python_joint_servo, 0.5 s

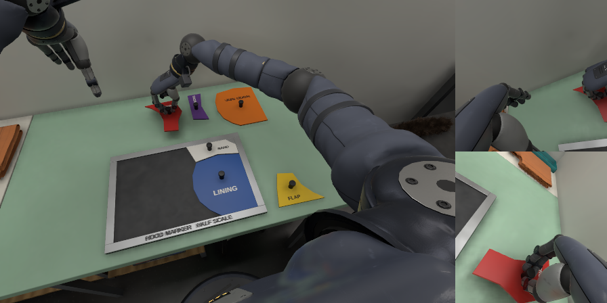R joints 69 31 -68 59 92 -60 -41, 675 -166 57, 0 0 -100, 50 86 0, 6, tips 15 37 124, 23 58 125, 6 58 125, -10 41 57, -21 40 52. L joints 88 11 -67 84 50 -98 62, 611 -9 279, 0 0 -100, -100 0 0, 96, tips 15 12 123, 21 -106 124, 4 -106 125, -13 -107 122, -28 -104 102. Torso joints 640. Camera 113 -39 562, 50 -32 -81, -53 -85 0
right.servo_j([1.199, 0.536, -1.179, 1.033, 1.608, -1.054, -0.719])
right.gripper.move(0.006)
right.move_thumb(0.015, 0.037, 0.124)
right.move_index(0.023, 0.058, 0.125)
right.move_middle(0.006, 0.058, 0.125)
right.move_ring(-0.010, 0.041, 0.057)
right.move_little(-0.021, 0.040, 0.052)
left.servo_j([1.536, 0.197, -1.161, 1.471, 0.877, -1.706, 1.084])
left.gripper.move(0.096)
left.move_thumb(0.015, 0.012, 0.123)
left.move_index(0.021, -0.106, 0.124)
left.move_middle(0.004, -0.106, 0.125)
left.move_ring(-0.013, -0.107, 0.122)
left.move_little(-0.028, -0.104, 0.102)
torso.move(0.640)

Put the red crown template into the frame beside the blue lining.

right.servo_j([1.173, 0.736, -1.242, 1.508, 1.523, -0.986, -0.400])
right.gripper.move(0.000)
right.move_thumb(0.016, 0.046, 0.121)
right.move_index(0.022, 0.053, 0.123)
right.move_middle(0.006, 0.053, 0.123)
right.move_ring(-0.010, 0.043, 0.056)
right.move_little(-0.022, 0.042, 0.051)
